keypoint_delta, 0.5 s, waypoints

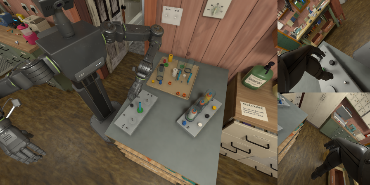R -403 477 110, 0 100 0, 75 0 -67, 81, tips 13 -10 103, 18 89 104, 3 90 105, -11 90 102, -24 88 86. L -58 671 455, 0 100 0, 64 0 77, 57, tips 13 -5 105, 20 -74 105, 6 -74 105, -8 -34 55, -18 -33 48. Base. Camera 1651, -3 81 58, 100 4 0

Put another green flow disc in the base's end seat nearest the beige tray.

R501500501500500499500500499t500500500 L617467669493501509503501490t500500500i500499500m500499500r500500500l500500502 B500500500
